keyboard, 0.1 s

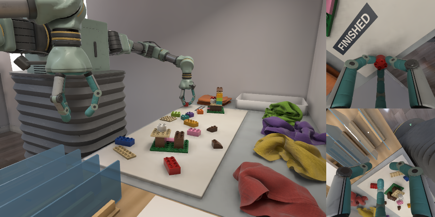R -211 127 478, 0 100 0, 13 0 99, 47, tips 0 -31 146, 28 16 146, -27 16 147. L 143 279 1277, 0 100 0, -64 0 -77, 25, tips 0 21 145, 18 -10 146, -18 -10 146. Base. Camera 317, 0 24 97, 100 0 0

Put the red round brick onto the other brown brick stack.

L> a6 r6 s15 x15
